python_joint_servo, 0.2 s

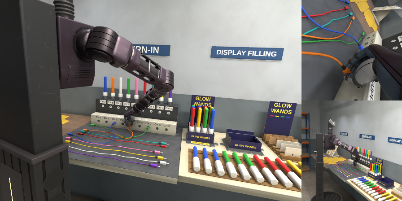R joints 66 28 -105 78 112 -33 -82, 468 -13 44, 21 6 -97, -29 96 0, 7, tips 13 29 104, 20 49 105, 6 48 105, -9 36 47, -18 35 42. Torso joints 731. Base. Camera -379 -569 421, 88 43 -20, 45 -89 5
arm.servo_j([1.146, 0.494, -1.837, 1.359, 1.947, -0.569, -1.436])
arm.gripper.move(0.007)
arm.move_thumb(0.013, 0.029, 0.104)
arm.move_index(0.020, 0.049, 0.105)
arm.move_middle(0.006, 0.048, 0.105)
arm.move_ring(-0.009, 0.036, 0.047)
arm.move_little(-0.018, 0.035, 0.042)
torso.move(0.731)
base.move(0.000, 0.000, 0.000)

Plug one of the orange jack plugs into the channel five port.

arm.servo_j([1.142, 0.489, -1.829, 1.344, 1.952, -0.574, -1.447])
arm.gripper.move(0.000)
arm.move_thumb(0.014, 0.051, 0.095)
arm.move_index(0.018, 0.038, 0.101)
arm.move_middle(0.004, 0.035, 0.099)
arm.move_ring(-0.009, 0.036, 0.046)
